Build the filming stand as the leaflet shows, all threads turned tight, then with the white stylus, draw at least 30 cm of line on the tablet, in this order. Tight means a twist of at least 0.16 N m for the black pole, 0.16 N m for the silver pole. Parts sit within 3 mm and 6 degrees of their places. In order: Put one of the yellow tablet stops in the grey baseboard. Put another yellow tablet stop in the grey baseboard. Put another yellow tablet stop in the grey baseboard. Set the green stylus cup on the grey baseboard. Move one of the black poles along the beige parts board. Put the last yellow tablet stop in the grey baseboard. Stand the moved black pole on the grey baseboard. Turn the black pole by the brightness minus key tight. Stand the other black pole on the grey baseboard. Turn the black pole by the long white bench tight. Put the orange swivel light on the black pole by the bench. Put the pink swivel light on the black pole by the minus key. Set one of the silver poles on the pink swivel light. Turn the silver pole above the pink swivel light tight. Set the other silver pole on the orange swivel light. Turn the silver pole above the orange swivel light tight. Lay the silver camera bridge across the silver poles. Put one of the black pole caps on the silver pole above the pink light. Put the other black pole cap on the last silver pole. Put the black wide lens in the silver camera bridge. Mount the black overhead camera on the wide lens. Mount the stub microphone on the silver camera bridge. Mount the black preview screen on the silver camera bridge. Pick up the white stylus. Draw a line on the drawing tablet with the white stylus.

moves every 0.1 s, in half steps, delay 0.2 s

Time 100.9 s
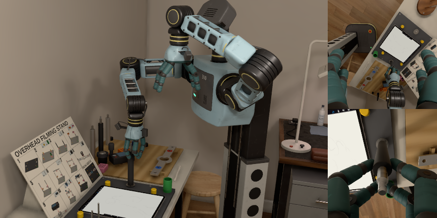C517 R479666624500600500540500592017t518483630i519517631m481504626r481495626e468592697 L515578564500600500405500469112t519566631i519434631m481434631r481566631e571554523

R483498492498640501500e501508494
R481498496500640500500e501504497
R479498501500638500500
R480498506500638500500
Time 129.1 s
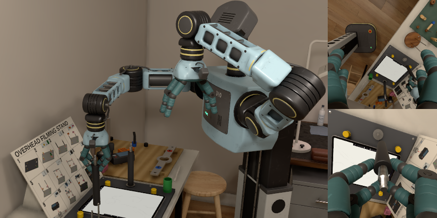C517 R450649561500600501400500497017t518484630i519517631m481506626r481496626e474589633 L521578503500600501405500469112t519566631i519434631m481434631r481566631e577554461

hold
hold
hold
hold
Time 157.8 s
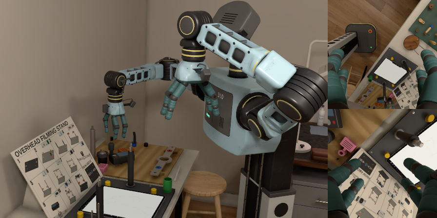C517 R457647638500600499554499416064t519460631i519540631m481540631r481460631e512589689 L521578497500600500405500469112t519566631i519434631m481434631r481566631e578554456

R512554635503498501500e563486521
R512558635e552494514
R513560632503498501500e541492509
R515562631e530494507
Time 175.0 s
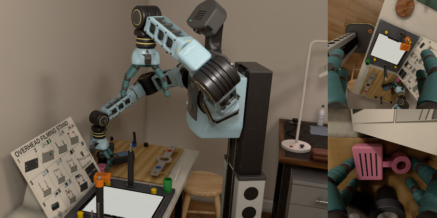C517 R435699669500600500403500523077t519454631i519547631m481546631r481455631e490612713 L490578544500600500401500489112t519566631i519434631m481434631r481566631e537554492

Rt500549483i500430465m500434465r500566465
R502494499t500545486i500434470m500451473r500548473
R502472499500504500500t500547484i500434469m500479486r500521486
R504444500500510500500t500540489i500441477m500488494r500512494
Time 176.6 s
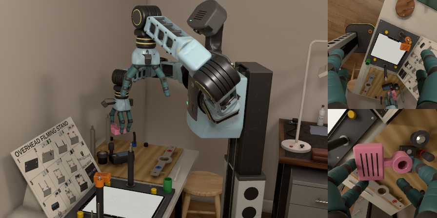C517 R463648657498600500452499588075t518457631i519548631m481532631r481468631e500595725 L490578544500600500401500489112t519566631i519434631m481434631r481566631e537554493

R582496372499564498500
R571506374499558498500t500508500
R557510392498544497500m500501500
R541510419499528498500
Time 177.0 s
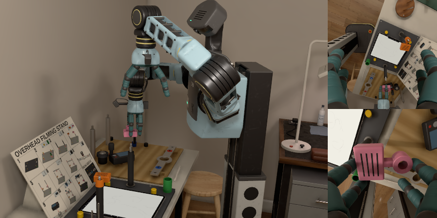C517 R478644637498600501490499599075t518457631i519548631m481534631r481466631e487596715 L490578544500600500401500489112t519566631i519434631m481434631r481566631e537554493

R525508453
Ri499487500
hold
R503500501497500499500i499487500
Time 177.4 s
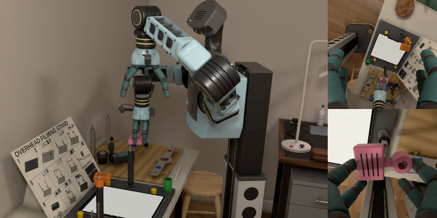C517 R484646623499600502506499600075t518457631i519548631m481535631r481466631e477599699 L490578544500600500401500489112t519566631i519434631m481434631r481566631e537554493

Ri499487500r500499500
R501498502i499487500
R500498500i499487500
R491500494
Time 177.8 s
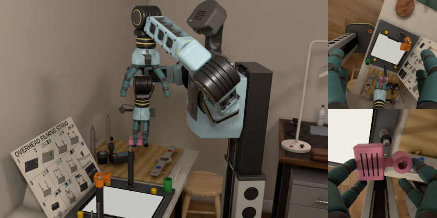C517 R484646623500600500506500600075t518457631i519548631m481535631r481466631e477599698 L490578544500600500401500489112t519566631i519434631m481434631r481566631e537554492

R484500486498502501500
R477502479
R476504477499504503500
R479506482
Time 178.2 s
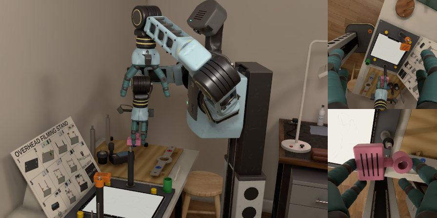C517 R483646622500600500506500600075t518457631i519548631m481535631r481465631e476599698 L490578544500600500401500489112t519566631i519434631m481434631r481566631e537554492

R488506489
R494506494498500501500
R499508498
R501514502
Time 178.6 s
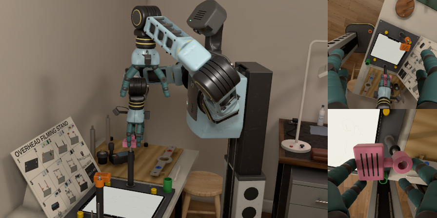C517 R479648618499600500508500600075t518457631i519548631m481535631r481465631e475600694 L490578544500600500401500489112t519566631i519434631m481434631r481566631e537554493

R501520502
R501526502
R501528502
R503528501
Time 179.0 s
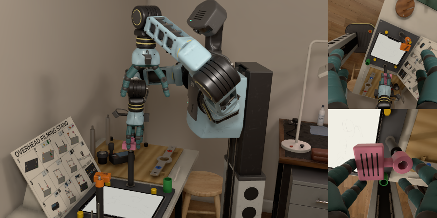C517 R479650618499600500508501600075t518457631i519548631m481535631r481465631e475601695 L490578544500600500401500489112t519566631i519434631m481434631r481566631e537554492

R504528502
R503528501
R501526502
R501518502
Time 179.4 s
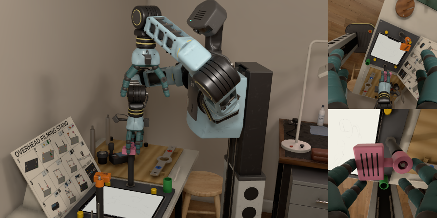C517 R479656618499600500508500600075t518457631i519548631m481535631r481465631e476603695 L490578544500600500401500489112t519566631i519434631m481434631r481566631e537554492

hold
hold
hold
Rt500504500i500494500
R501498502t500501500i500500501
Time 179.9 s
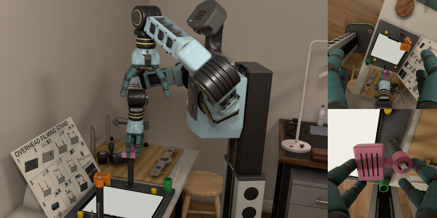C517 R479658618499600500508500600075t518457631i519548631m481535631r481465631e476605695 L490578544500600500401500489112t519566631i519434631m481434631r481566631e537554492

R501496502t500498500i500502500m500502500r500498500
R501494502t500495500i500504500m500505500r500495500
R503482501t500489500i500509500m500516500r500484500
R503466501500494500500t500487500i500512500m500519500r500481500
R503444501500472500500t500492500i500506500
R501428502502452499500t500498500i500498500r500491500
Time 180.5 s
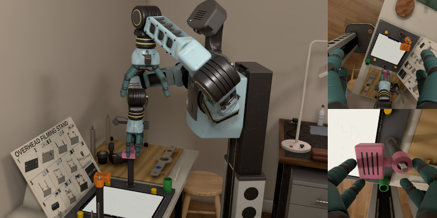C517 R478657618499600500508501600085t518452631i519553631m481540631r481461631e476604695 L490578544500600500401500489112t519566631i519434631m481434631r481566631e537554492

R501430502501448497500
R502444503501458497500
R504468502502474499500
hold
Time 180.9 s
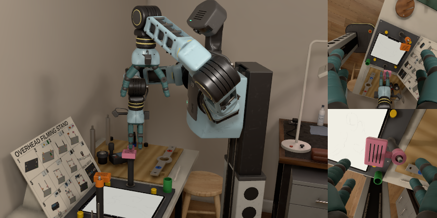C517 R479648618499600500490500600097t518444631i519558631m481554631r481446631e475599694 L490578544500600500401500489112t519566631i519434631m481434631r481566631e537554492

hold
hold
hold
hold
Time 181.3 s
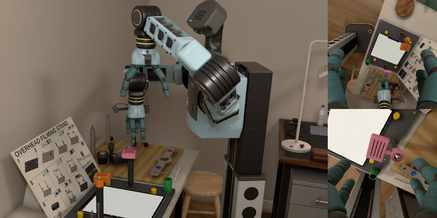C517 R479643618500600500475500597094t518445631i519555631m481555631r481445631e474597694 L490578544500600500401500489112t519566631i519434631m481434631r481566631e537554492

R501500502
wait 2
R490500521t500512500i500487500m500487500r500512500
R476500544
R455502574t500512500i500487500m500487500r500512500
R439502598t500512500i500488500m500488500r500512500
R430504613t500512500i500488500m500488500r500512500
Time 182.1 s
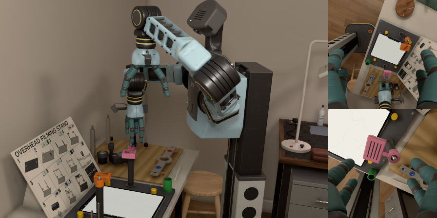C517 R477643621500600500475500597078t518453631i519547631m481547631r481452631e476597697 L490578544500600500401500489112t519566631i519434631m481434631r481566631e537554492

R425506621500500500500t500511500i500488500m500489500r500512500
R424506622t500505499m500492499r500508499
R423508620t500521495i500469491m500469491r500531491
R423510620t500507499i500490498m500490498r500510498
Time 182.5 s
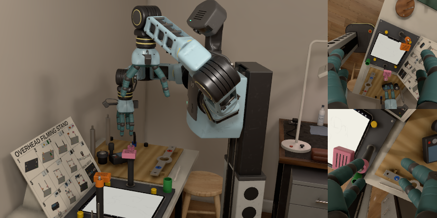C517 R465644639500600500475500597051t518467631i519534631m481534631r481465631e486596713 L490578544500600500401500489112t519566631i519434631m481434631r481566631e537554492

R423512620t500498501i500503501m500503501r500498501
R423514620
R423518620
R423522620i500505501e522490517
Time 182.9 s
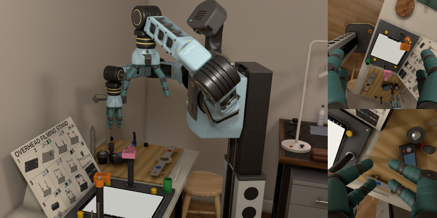C517 R452645661500600499475501597026t518477630i519519629m481519628r481480629e496595723 L490578544500600500401500489112t519566631i519434631m481434631r481566631e537554492

R424528619e513496509
R427536613
R436544600
R452548573
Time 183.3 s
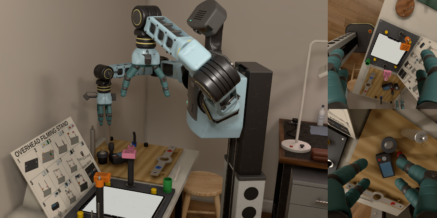C517 R438649682501600499475501597042t518470631i519529631m481529631r481471631e501594726 L490578544500600500401500489112t519566631i519434631m481434631r481566631e537554492

R471546547
R487532520
R497516507
hold
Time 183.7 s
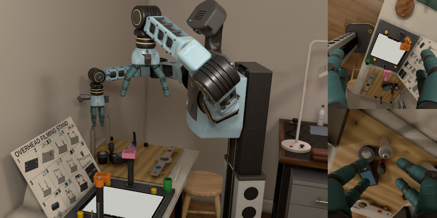C517 R429657697501600499475501597043t518470631i519529631m481529631r481471631e500596725 L490578544500600500401500489112t519566631i519434631m481434631r481566631e537554492

hold
hold
hold
hold
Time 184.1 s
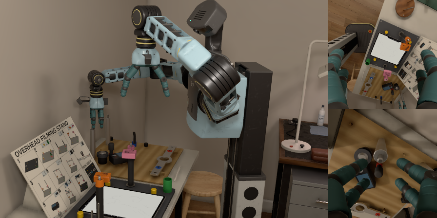C517 R428659698500600500475500597043t518470631i519529631m481529631r481471631e500596725 L490578544500600500401500489112t519566631i519434631m481434631r481566631e537554492

R501498497
R502496496
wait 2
R502498499
hold
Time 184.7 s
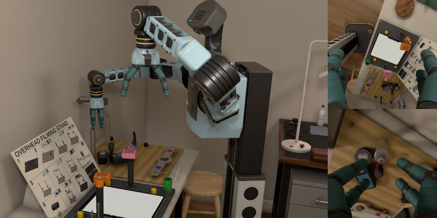C517 R428659697500600500475500597043t518470631i519529631m481529631r481471631e500596725 L490578544500600500401500489112t519566631i519434631m481434631r481566631e537554493

hold
R501524497
R498546497
R500554496
R499542498
R502524499
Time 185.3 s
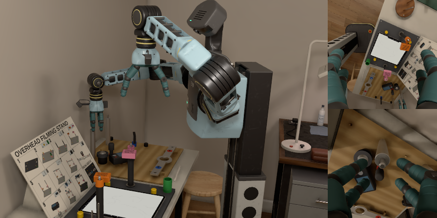C517 R428664697500600500475500597043t518470631i519529631m481529631r481471631e499597724 L490578544500600500401500489112t519566631i519434631m481434631r481566631e537554493

hold
R504502500
hold
hold
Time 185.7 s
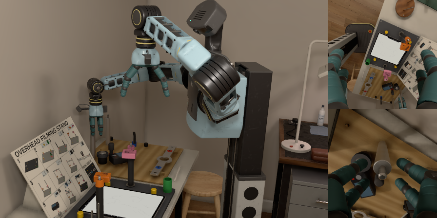C517 R428668697500600500475500597043t518470631i519529631m481529631r481471631e498599724 L490578544500600500401500489112t519566631i519434631m481434631r481566631e537554492

Rt500506500i500494500m500494500r500506500
R502500499t500512500i500488500m500488500r500512500
Rt500512500i500488500r500512500
Rt500512500i500488500m500488500r500512500
Rt500504499i500493498m500494498r500506498
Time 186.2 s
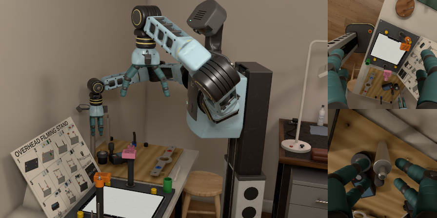C517 R428668697500600500475500597033t518475631i519525631m481525631r481475631e498599724 L490578544500600500401500489112t519566631i519434631m481434631r481566631e537554492

Rt500513494i500477490m500480491r500520491
Rt500523487i500463477m500468480r500532480
R500496500t500528484i500459471m500466476r500534476
R502474499i500460472m500475481r500526481
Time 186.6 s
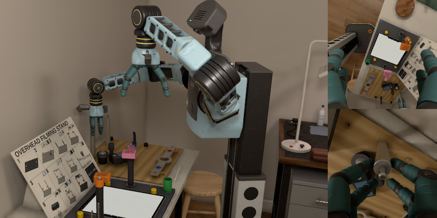C517 R428669697500600500475500597020t518482631i519518631m481512629r481488629e498599724 L490578544500600500401500489112t519566631i519434631m481434631r481566631e537554493

R505448497500496500500t500523489i500464479m500479487r500521487
R515418483500476500500t500517493i500472486m500487494r500513493
R530396465500452500500t500513496i500478491m500493498r500507497
R545390440500420500500t500516494i500474487m500489494r500512494
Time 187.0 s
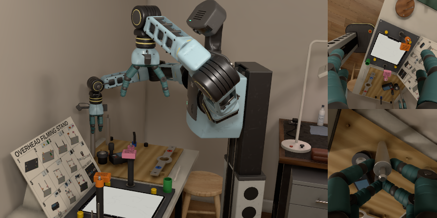C517 R428665697500600500475500597018t518484630i519517631m481505626r481495626e499598724 L490578544500600500401500489112t519566631i519434631m481434631r481566631e537554493

R559396422500398500500t500519492i500469484m500484491r500516491
R568406409500384500500t500522490i500466481m500480488r500520488
R574414403502378499500t500525488i500462477m500477485r500523485e491474496
R578422398501376497500t500527486i500459473m500474482r500526482
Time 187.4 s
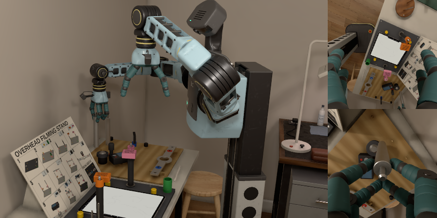C517 R434648688499600500439500579018t518483630i519518631m481506627r481495627e501594726 L490578544500600500401500489112t519566631i519434631m481434631r481566631e537554493

R580426395501376497500t500528485i500458471m500473480r500527480
R581432393501376497500
R583434392499376498500
R582438391499376498500
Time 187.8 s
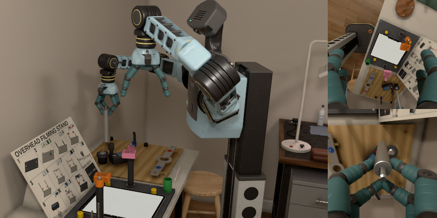C517 R447634670499600500402499518017t518484630i519517631m481505626r481495626e499590725 L490578544500600500401500489112t519566631i519434631m481434631r481566631e537554493

R584442390499378498500
R580444392501384497500
R578450398501394497500e438474428
R565460416499422498500
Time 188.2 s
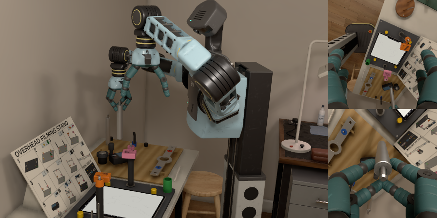C517 R460623651499600500416499447017t518484630i519517631m481505626r481495626e491588719 L490578544500600500401500489112t519566631i519434631m481434631r481566631e537554493

R551472439499450498500e466474450
R531484466499476498500e483480473
R515492486e492490488
hold
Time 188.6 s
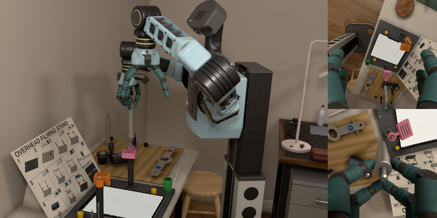C517 R470616637499600501450500413017t518484630i519517631m481505626r481495626e482583708 L490578544500600500401500489112t519566631i519434631m481434631r481566631e537554493

hold
hold
hold
hold
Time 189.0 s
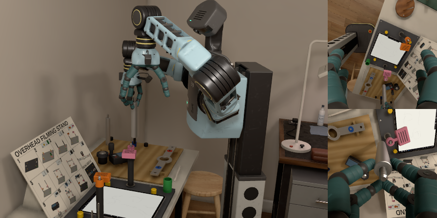C517 R473615634500600500456500410017t518484630i519517631m481505626r481495626e481582706 L490578544500600500401500489112t519566631i519434631m481434631r481566631e537554493

hold
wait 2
R497500492498500501500
R495502482
R493504474497500502500
